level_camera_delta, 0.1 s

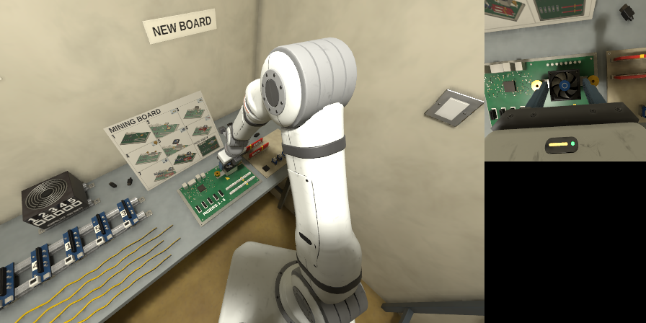R -61 621 498, -20 95 25, 77 0 63, 69. Base. Head 11 51. Camera 694, 0 78 63, 100 0 0

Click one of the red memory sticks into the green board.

R500498499500500500505 B500500500
